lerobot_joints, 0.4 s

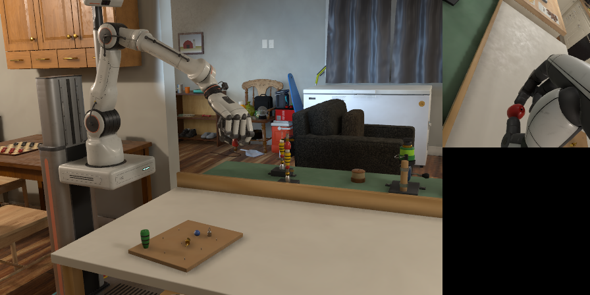R joints -1 10 106 -26 34 17, 678 3 205, -1 -1 -100, 98 -21 -1, 10, tips 25 43 154, 25 86 157, 9 62 94, -14 59 84, -31 57 76. Torso joints 522. Base. Camera 1377 -1389 535, -47 86 -21, 88 47 -3
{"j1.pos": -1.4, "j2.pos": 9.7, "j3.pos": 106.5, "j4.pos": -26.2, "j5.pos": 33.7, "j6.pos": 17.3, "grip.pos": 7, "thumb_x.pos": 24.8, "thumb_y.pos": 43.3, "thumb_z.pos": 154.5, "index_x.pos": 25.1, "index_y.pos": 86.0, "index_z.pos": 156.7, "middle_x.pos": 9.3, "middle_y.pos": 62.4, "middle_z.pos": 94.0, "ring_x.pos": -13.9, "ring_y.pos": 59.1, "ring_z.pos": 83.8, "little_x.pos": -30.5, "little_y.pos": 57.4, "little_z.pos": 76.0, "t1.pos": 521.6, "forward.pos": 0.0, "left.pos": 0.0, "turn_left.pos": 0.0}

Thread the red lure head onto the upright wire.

{"j1.pos": -15.1, "j2.pos": 12.8, "j3.pos": 100.5, "j4.pos": -45.3, "j5.pos": 47.1, "j6.pos": 43.7, "grip.pos": 0, "thumb_x.pos": 24.2, "thumb_y.pos": 46.1, "thumb_z.pos": 153.6, "index_x.pos": 26.1, "index_y.pos": 83.0, "index_z.pos": 155.4, "middle_x.pos": 9.3, "middle_y.pos": 62.4, "middle_z.pos": 93.9, "ring_x.pos": -14.1, "ring_y.pos": 58.6, "ring_z.pos": 84.1, "little_x.pos": -30.0, "little_y.pos": 57.4, "little_z.pos": 76.0, "t1.pos": 521.6, "forward.pos": 0.0, "left.pos": 0.2, "turn_left.pos": 0.0}
